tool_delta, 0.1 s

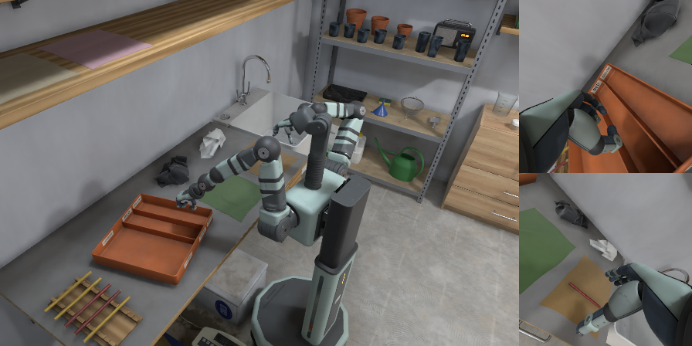R 138 935 1447, -1 100 -1, -77 0 64, 81, tips 13 -10 103, 18 89 104, 3 90 105, -11 90 102. L -273 1062 1088, -7 100 -5, 95 5 -31, 14, tips 14 -21 90, 15 -57 91, 5 -36 62, -8 -34 55. Base. Camera 2039, 2 62 78, 100 -3 0

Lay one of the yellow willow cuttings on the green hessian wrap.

R502499500500500500500 L452503501502499504499t500499500i500500500m500499499r500500500 B500500500
